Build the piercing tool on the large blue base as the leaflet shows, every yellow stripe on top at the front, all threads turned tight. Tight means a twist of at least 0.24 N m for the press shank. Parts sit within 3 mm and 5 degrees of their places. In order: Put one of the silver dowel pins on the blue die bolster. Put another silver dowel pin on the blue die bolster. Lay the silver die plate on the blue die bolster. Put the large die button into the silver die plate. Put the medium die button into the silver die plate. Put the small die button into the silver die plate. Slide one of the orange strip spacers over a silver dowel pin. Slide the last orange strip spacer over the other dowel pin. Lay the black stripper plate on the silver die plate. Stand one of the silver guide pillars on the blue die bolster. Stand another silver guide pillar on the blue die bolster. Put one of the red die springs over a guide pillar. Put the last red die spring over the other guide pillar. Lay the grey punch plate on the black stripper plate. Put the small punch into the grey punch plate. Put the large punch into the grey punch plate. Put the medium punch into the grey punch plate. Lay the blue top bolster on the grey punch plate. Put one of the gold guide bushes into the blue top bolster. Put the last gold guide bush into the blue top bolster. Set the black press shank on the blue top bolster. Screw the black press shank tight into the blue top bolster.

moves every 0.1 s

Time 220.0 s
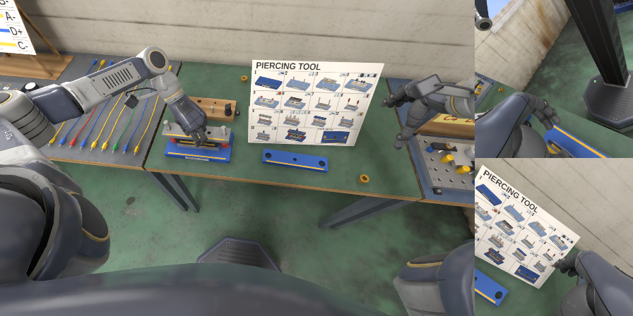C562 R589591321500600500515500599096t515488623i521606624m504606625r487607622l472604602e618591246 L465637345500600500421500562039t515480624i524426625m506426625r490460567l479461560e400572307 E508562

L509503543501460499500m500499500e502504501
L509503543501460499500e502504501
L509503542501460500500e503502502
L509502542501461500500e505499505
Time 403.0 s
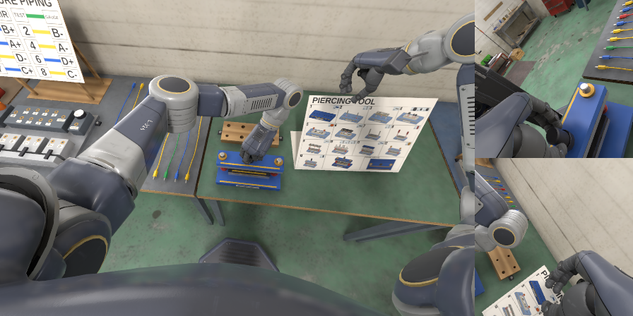C562 R571592344500600500464500593017t515531625i523563625m506563625r490540566l479539560e613588267 L512652334500600500568500574018t516470624i524437625m506438625r490458556l478458551e468578322 E508562

hold
hold
L498499498501499500500t498489497i499504499m500504498r500499500
L498499498501496500500t499496499i500502499m500502499
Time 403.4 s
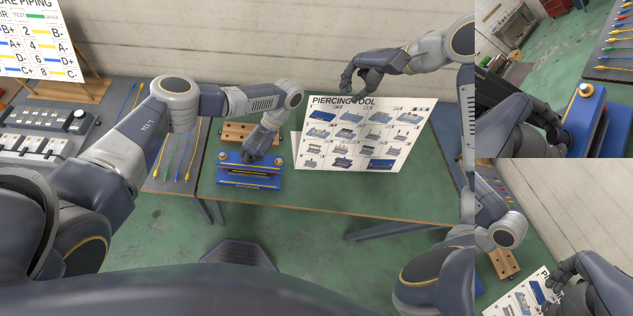C562 R571592344500600500464500593017t515531625i523563625m506563625r490540566l479539560e613588267 L512652334500600500567500574018t516470624i524437625m506438625r490457556l478458551e469578321 E508562

L498499498500489500500t500501500i500499500m500499500r500501500e497499501
L498499498500482500500t500502500i500498500m500498500r500501500
L498500499501473499500t500502500i500496500m500496500
L498500499501465499500t500503500i500495500m500495500
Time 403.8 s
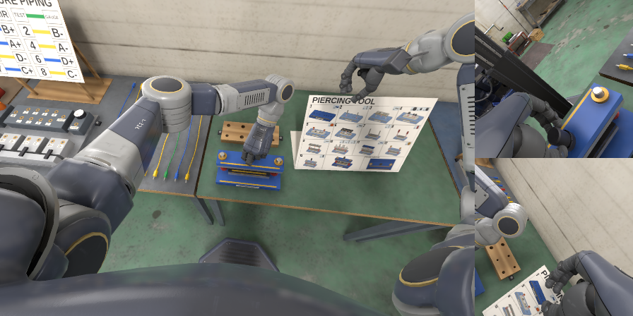C562 R571592344500600500464500593017t515531625i523563625m506563625r490540566l479539560e613588268 L512652334500600500540500592024t516474624i524434625m506435625r490458556l478458551e464578323 E508562

L497500500500457500500t500504500m500494500r500502502l500501501e469509502
L498500500500452500500i500497500r500501506l500502505
L498500499500449500500r500501506l500501504
L498499499500449500500l500500505e448514491
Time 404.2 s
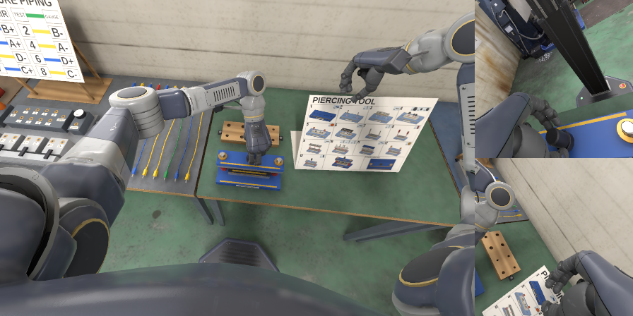C562 R572592344500600500464500593017t515531625i523563625m506563625r490540566l479539560e613588267 L512652334499600500468500595032t515477624i524430625m506430625r490460562l478460555e447584322 E508562

L499499499501449500500r500500502l501501504
L499499498501449500500r500500502l501501504e449514482
L499499498500449499500r500500502
L499499499500449499500r500500502e458509478
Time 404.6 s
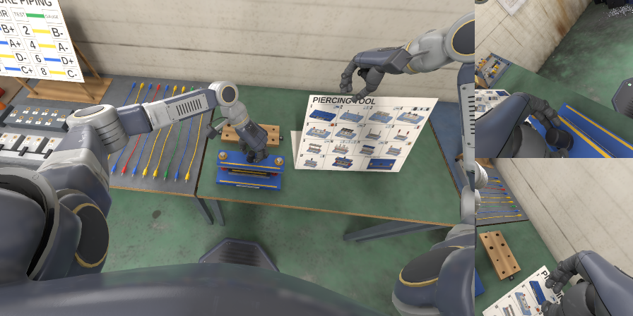C562 R572592344500600500464500593017t515531625i523563625m506563625r490540566l479539560e613588268 L512652334499600500411499545032t515477624i524430625m506430625r490460564l479461559e425590315 E508562

L499500499500452500500r500500502
L499500498500456500500e477514478
L500500498500458500500e485520477
L500499499500458500500
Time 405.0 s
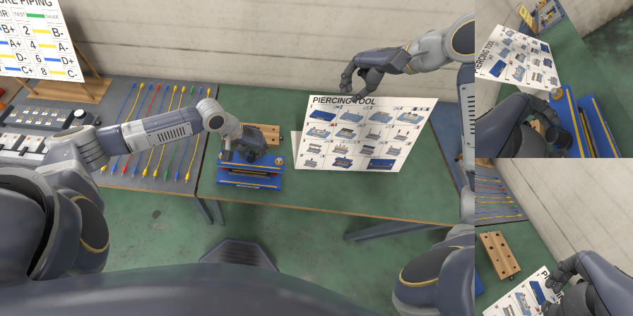C562 R572592344500600500464500593017t515531625i523563625m506563625r490540566l479539560e613588268 L512652334499600499402499480032t515477624i524430625m506430625r490460566l479461559e414595306 E508562

L500499499501458500500
L500499499501455500500
L500499500500452500500
L499500500500450501500
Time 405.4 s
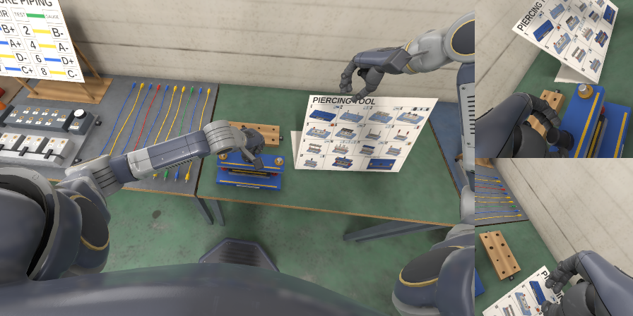C562 R572592344500600500464500593017t515531625i523563625m506563625r490540566l479539560e613588268 L513651334501600499438500422032t515477624i524430625m506430625r490460566l479461559e418609295 E508562

L499500499500449501500
L498501499500448501500e546520494
L498502499500449502500
L498501499500458502500
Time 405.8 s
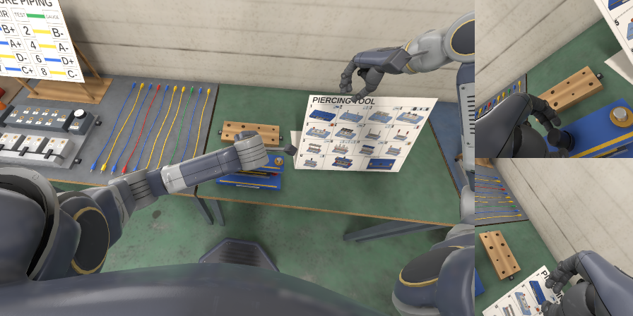C562 R572592344500600500464500593017t515531625i523563625m506563625r490540566l479539560e613588268 L512651334501600499508499400032t515477624i524430625m506430625r490460566l479461559e437619291 E508562

L498501498500470501500
L498500498500483501500
hold
hold
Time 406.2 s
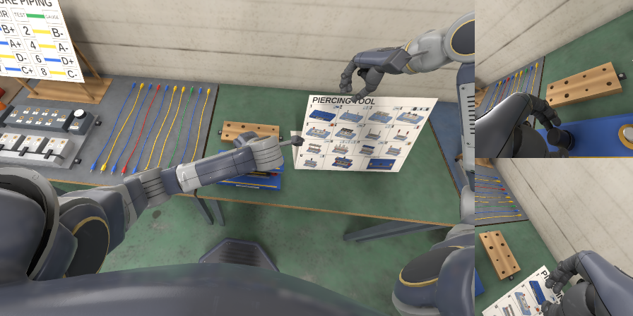C562 R572592344500600500464500593017t515531625i523563625m506563625r490540566l479539560e613588268 L512651334501600499529499404032t515477624i524430625m506430625r490460566l479461559e445619292 E508562

hold
hold
hold
L500500499500502500500t500495500i500503500m501505500
L500501499500503500500
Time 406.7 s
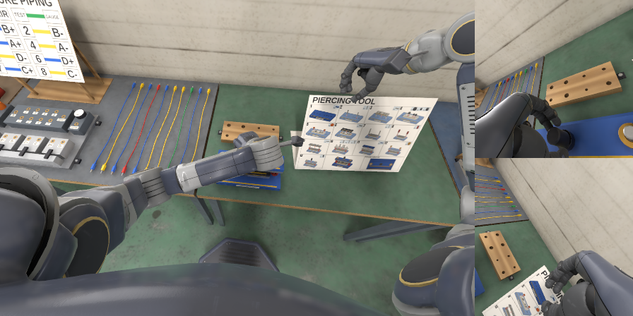C562 R572592344500600500464500593017t515531625i523563625m506563625r490540566l479539560e613588268 L512652334500600499528499404031t516476624i524431625m506431625r490460566l479461559e445619292 E508562

L499501499500504500500t499495500i500503501m500505500e495498502
L499500499501506500500t499496500i500503501m500505500
L499500499501511500500t500496500i500504500m500505500
L499500499500517500500t500501500i500506500m500501500
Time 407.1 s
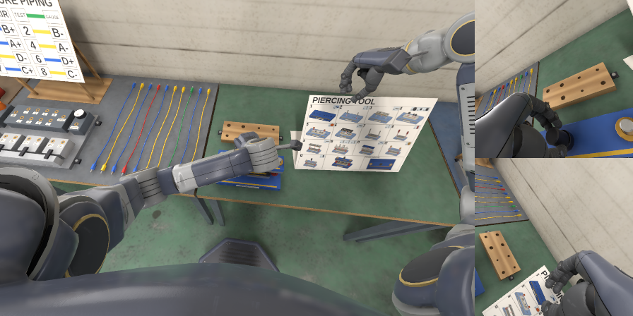C562 R572592344500600500464500593017t515531625i523563625m506563625r490540566l479539560e613588268 L512652334500600500518500402021t515472625i524435626m506437626r490460566l479461559e442619292 E508562

L499500499500526500500t500501500i500506500m500499500
L499500499500535500500t499499500i500501500m500501500e468496495
L499500499500543500500t500492499i499502499m500504499r500500499
L499499499500548500500t501487497i499505498m500507498r500500497l500500498e458481507
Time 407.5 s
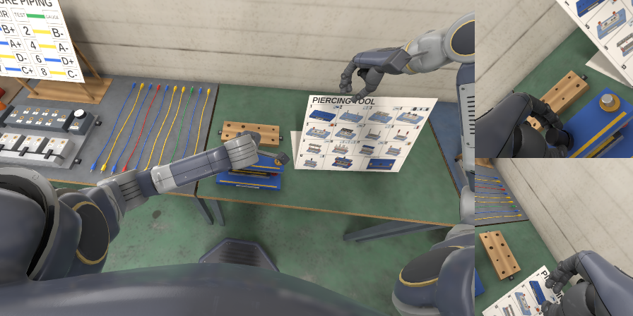C562 R572592344500600500464500593017t515531625i523563625m506563625r490540566l479539560e613588268 L512653334499600500467500406020t515472625i524437626m506437626r490460566l479461559e429617290 E508562

L499499498500550499500t501484495i499507497m499508497
L499500498499550499500r500500497l501500497
L499499499499547499500t500485496i499508498m500509497r500500497
L499499499499543500500t499486496l501499498
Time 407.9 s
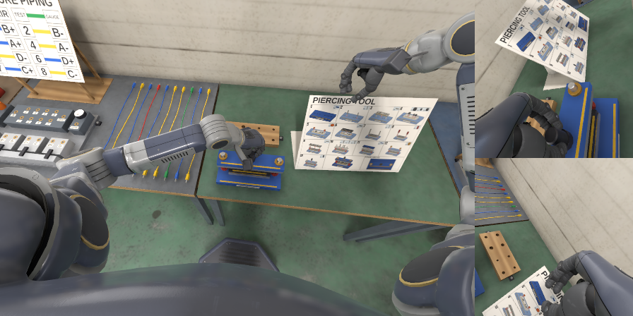C562 R572592344500600500464500593017t515531625i523563625m506563625r490540566l479539560e613588268 L513653334499600500412499453017t516469624i524438625m506437626r490460562l479461556e415603299 E508562

L499499499500541500500r500500497l500500498
L500499499500540500500
L499499499499541500500r500500497l500500498
L499499499499545499500
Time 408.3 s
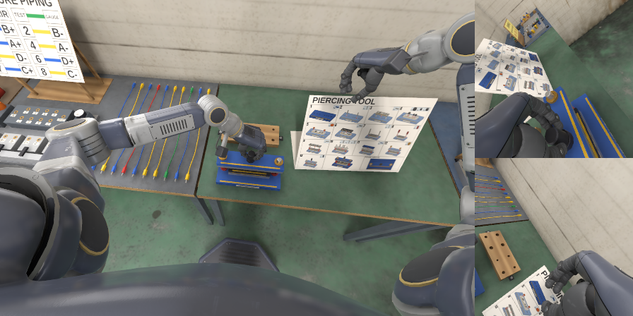C562 R572592344500600500464500593017t515531625i523563625m506563625r490540566l479539560e613588268 L512653334499600500401499512017t516470624i524438626m507437626r491460559l479461554e417592310 E508562

L500499499500550499500m499509496r500499498l500499498
L500499499500552500500e544488525
L500499499500551500500
L500499499500551500500t499488497i498506498m500508497r499499499l500499499
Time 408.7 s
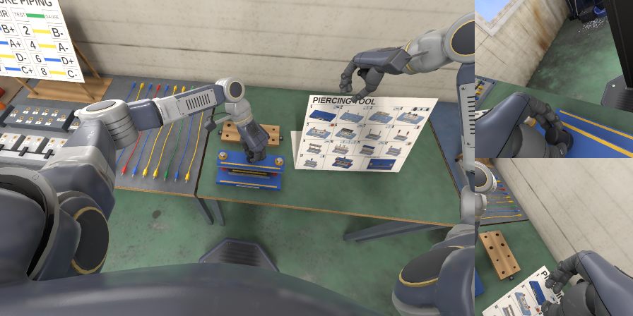C562 R572592344500600500464500593017t515531625i523563625m506563625r490540566l479539560e613588267 L512653334500600500437500577017t516470624i524438626m506438626r491459557l479460552e434588318 E508562

L500499499500551500500t499486496i498507498e555483515
L500499498500551500500m500509497r499499499l500499499
L500499499501551500500r500498499
L500499499501551500500t498485495e549485501
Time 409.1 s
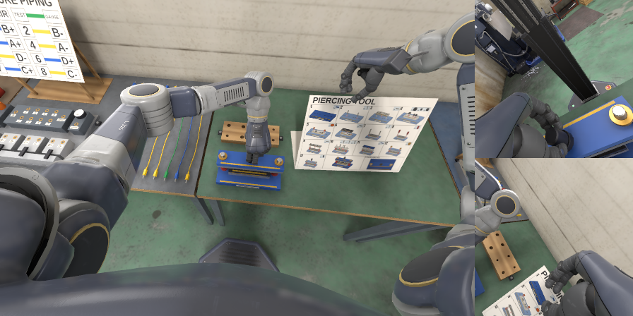C562 R572592344500600500464500593017t515531625i523563625m506563625r490540566l479539560e613588267 L512653334501600500509500600017t516470625i524438626m506438626r490458556l478458551e456582322 E508562

L500499498501550500500
L500499498501542501500
L500499498500530501500
L500499498500517500500
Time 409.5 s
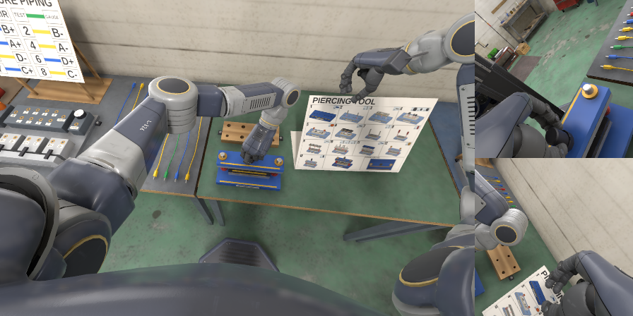C562 R572592344500600500464500593017t515531625i523563625m506563625r490540566l479539560e613588267 L512653334500600499564501577017t516470624i524438626m506438626r490457556l478458551e468578321 E508562

hold
hold
L499499498500500500500
hold
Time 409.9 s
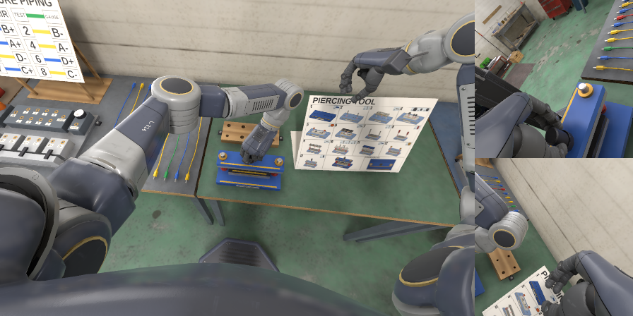C562 R572592344500600500464500593017t515531625i523563625m506563625r490540566l479539560e613588267 L512653334500600498568501573017t516471624i524439626m506438626r490457556l478458551e469578321 E508562

Lt497484495
hold
L499499498t497487496i499505498m500507497
L499499498501498500500t499495499i500502499m500503499
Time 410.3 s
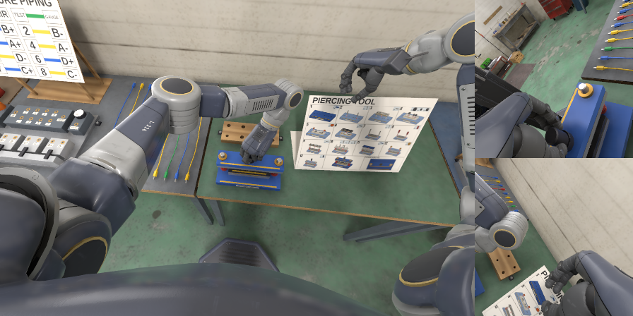C562 R572592344500600500464500593017t515531625i523563625m506563625r490540566l479539560e613588267 L512653334500600498568501573017t516471624i524439626m506438626r490457556l478458551e469578321 E508562

L500499498502496500500t500501500i500499500m500499500
L500499498502491500500t500502500i500498500m500498500
L499500498501485499500t500503500i500497500m500497500
L499501499501476499500t500504500i500497500m500496500
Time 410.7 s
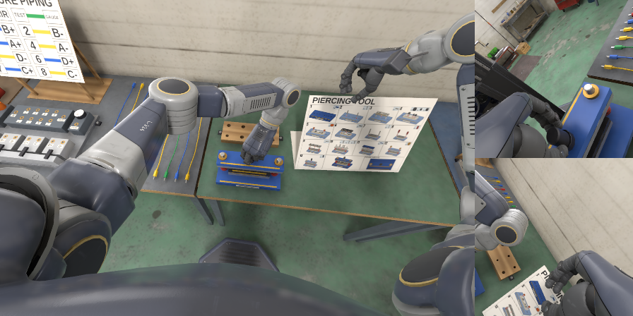C562 R572592344500600500464500593017t515531625i523563625m506563625r490540566l479539560e613588268 L512653334500600500558500582022t516473625i524436626m506436626r490457556l478458551e467579322 E508562

L499501499500467500500t500509500i500490500m500489500r500502504l501502502
L498502499500458500500t499508500i500489500m500489500r500501503l501503503e472509502
L498502500501452500500i500492500m500492499r500502507l500502505
L497501499500450500500
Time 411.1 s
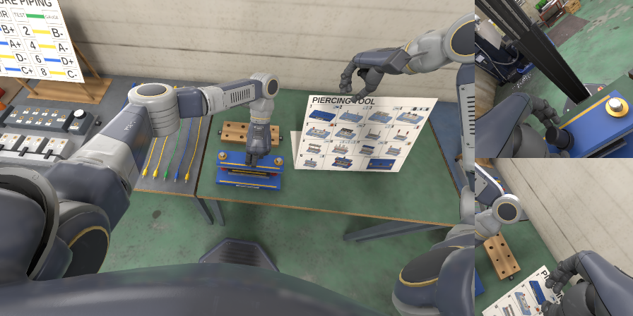C562 R571592344500600500464500593017t515531625i523563625m506563625r490540566l479539560e613588268 L512653334499600501501499600042t516481625i524425626m506425626r490459560l479461554e454583322 E508562

L498501498500449499500r500500504l500500502e450516492
L499501499501449500500r500500502l501500502
L499501499500449500500r500500502
L499501499500449499500e453517477
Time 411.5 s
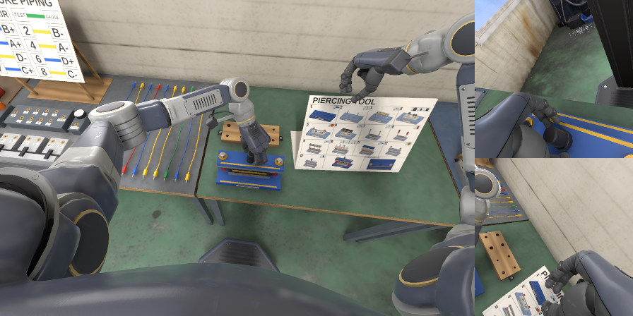C562 R572592344500600500464500593017t515531625i523563625m506563625r490540566l479539560e613588267 L513654334499600500430499572043t515482625i524425626m506424625r490459564l479461557e433591317 E508562

L499501498501449500500t500499500r500500502l500500502
L499501498500451500500
L499501498500455500500e474508481
L499502498500458500500r500501500
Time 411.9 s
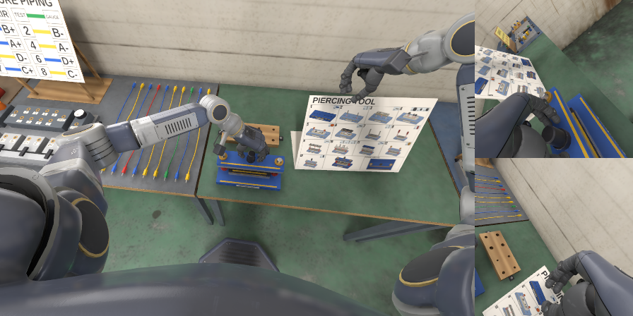C562 R572592344500600500464500593017t515531625i523563625m506563625r490540566l479539560e613588268 L512655334499600500400499506043t515482625i524425626m506424625r490459566l479461559e417596307 E508562

L500501498500459500500
L501501498500458500500
L501501499500457500500
L500501500501454500500
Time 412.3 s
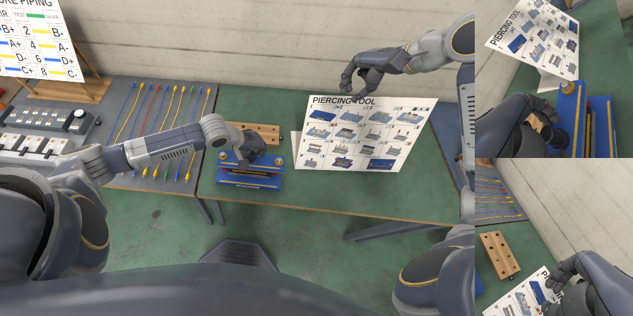C562 R572592344500600500464500593017t515531625i523563625m506563625r490540566l479539560e613588268 L513656334500600499416499446042t515482625i524425626m506424625r490460566l479461559e416605298 E508562

L499501500501451500500
L499502499500449501500
L498503499500449501500e545522488
L498504499500449502500
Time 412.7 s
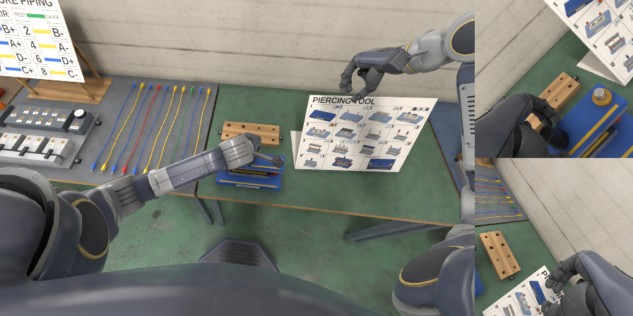C562 R572592344500600500464500593017t515531625i523563625m506563625r490540566l479539560e613588268 L513656334501600499476499403042t515482625i524425626m506424625r490460566l479461559e431620287 E508562

L498503499500455501500
L498502498500465501500e531498511
L498501498500479501500
hold
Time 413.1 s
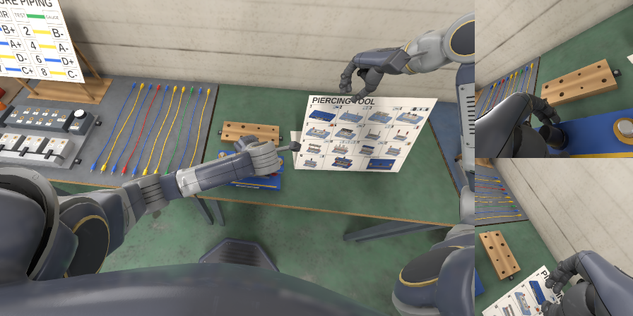C562 R572592344500600500464500593017t515531625i523563625m506563625r490540566l479539560e613588268 L512657334501600500528500404042t515482625i524425626m506424625r490460566l479461559e444621289 E508562

hold
hold
hold
L499501499t500494500i500506500m500505500
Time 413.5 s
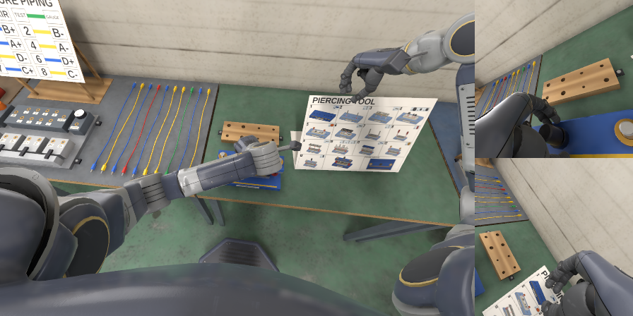C562 R572592344500600500464500593017t515531625i523563625m506563625r490540566l479539560e613588268 L513657334501600500529500404042t515482625i524425626m506424625r490460566l479461559e445621289 E508562

L499501499499500501500
L498500499t500494500i500506500m501505500
L498500500t500495500i500506500m501505500
L498500499500501500500t500495500i500506500m500505500
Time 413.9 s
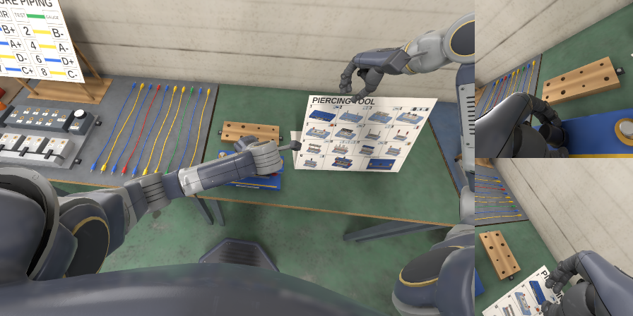C562 R572592344500600500464500593017t515531625i523563625m506563625r490540566l479539560e613588268 L512657334500600499529499404029t515475625i524432626m507430625r490460566l479461559e445620290 E508562

L498500499t499500500i500507500m500505500
Lt500498499i499503499m500501500
Lt500486496i498508497m500505498r500499499l500500499
Lt502474492i498512496m499509496r500500497l500500498
L499500499501501500500t503467487i498517494m499514494l501500497
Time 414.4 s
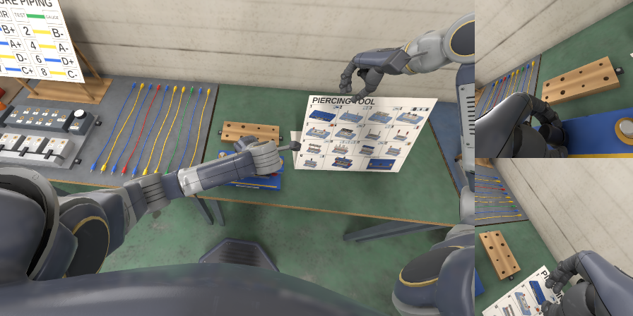C562 R572592344500600500464500593017t515531625i523563625m506563625r490540566l479539560e613588268 L512657334500600499528499404025t515473624i524434626m506433625r490460565l479461558e444620289 E508562

Lt503468488r500500497
Lr500500497l501499497
Lt502477492i497513496m500510496r500500497
L499499500500501500500t502478493m500509497r500500497l500500498
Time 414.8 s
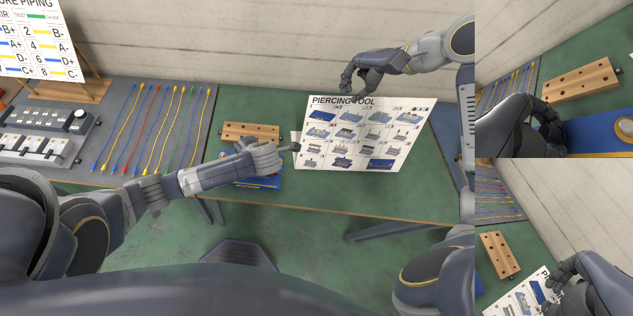C562 R572592344500600500464500593017t515531625i523563625m506563625r490540566l479539560e613588268 L512658334500600500527500404024t515473624i525434625m506434625r490460561l479460555e444621289 E508562

L499499499500504500500r500500497l500500498
L498499499500508500500l500500498
L498499499500512500500
L499500499500515500500r500499498l500499499
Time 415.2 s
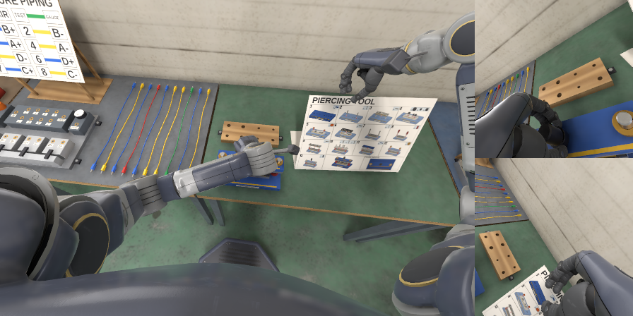C562 R572592344500600500464500593017t515531625i523563625m506563625r490540566l479539560e613588268 L512657334499600499516499401024t516473624i524434626m506434625r491460558l479460553e441621288 E508562

L499500499500518500500t502474492i498514496m500510496l500499499e484500496
L499499499500521500500t502473491i498515496m500511496
L499499499500529500500r499499499l500499499e475497495
L499500499500535499500i498515495
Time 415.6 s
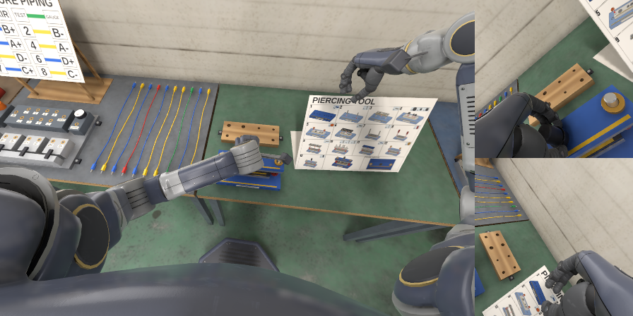C562 R572592344500600500464500593017t515531625i523563625m506563625r490540566l479539560e613588268 L512657334499600499482499402024t516473624i524434626m506434625r490459557l478459551e433621286 E508562

L499500499500533499500t501478493i498513496m499508497r499499499l500499499e471489504
L499499499500528500500t499476492i498514496m500508497r500498499
L500499499500526500500t499473491i498516495m500510496
L500500498500526500500t499470489i498517494m500511495
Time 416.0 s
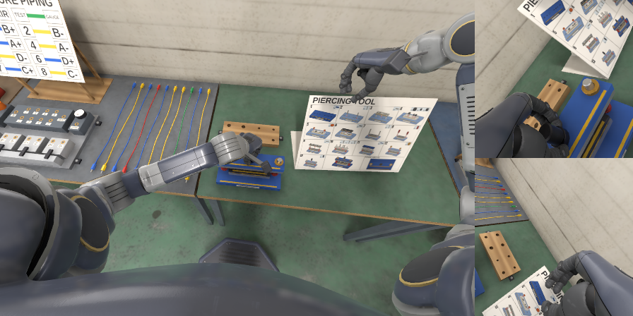C562 R572592344500600500464500593017t515531625i523563625m506563625r490540566l479539560e613588268 L512657334499600500440499420024t518473624i524434626m506435625r490457556l478458551e422615289 E508562

L499499498500525500500t499469488i498518494m500512495
L500500498500526500500t496469488m500511495e484476522
L501500497499526499500t493470488
L501500496499525500500
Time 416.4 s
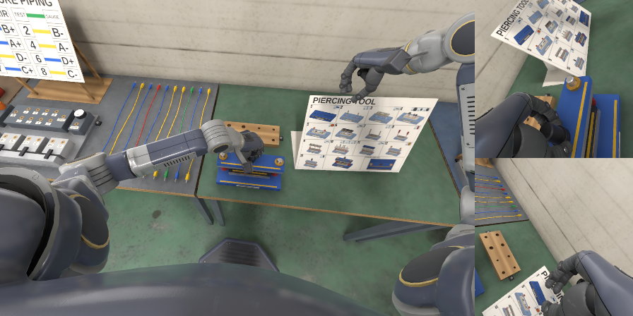C562 R572592344500600500464500593017t515531625i523563625m506563625r490540566l479539560e613588267 L512657334499600500415499447022t525471624i525433626m505437624r490457556l478458551e416606297 E508562

L501500497500520500500t487471488i497520493m501509496
L500499498500492500500
Lt483472488i497519494
hold
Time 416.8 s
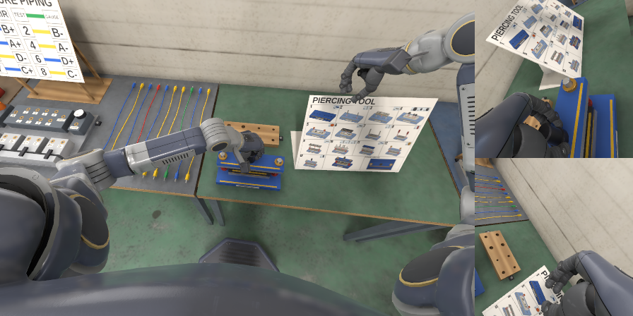C562 R572592344500600500464500593017t515531625i523563625m506563625r490540566l479539560e613588268 L512657334499600500414499448023t519472624i525435625m506434625r490457556l478458551e415605297 E508562

Lt491471488i497516495m500513495
hold
L497499502500504500500
L498499502500510500500
